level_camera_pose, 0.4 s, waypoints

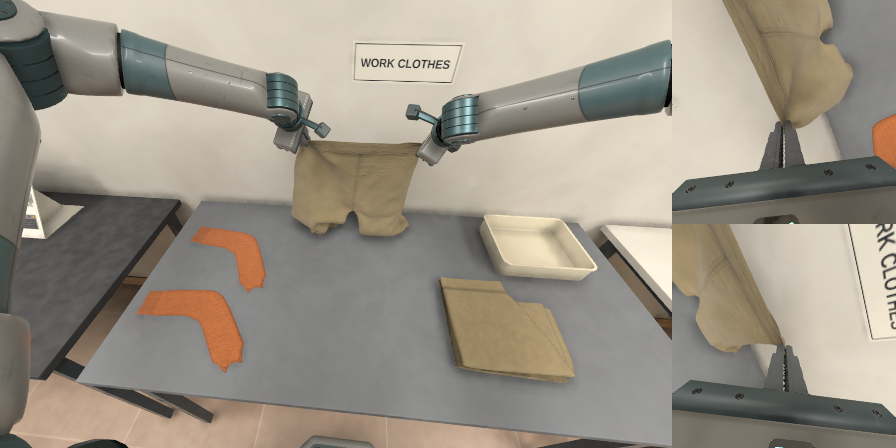R 248 361 664, 8 62 78, 55 -68 48, 3. L -88 361 697, 7 69 72, -32 70 -64, 4. Base. Head 6 45. Camera 1558, 0 71 71, 100 0 0
R562590416508562578555432548003 L478590424507569572468570436004 B500500500 E500500

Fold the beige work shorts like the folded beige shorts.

R561600407508560580555430546005 L477600415507568573466570437006
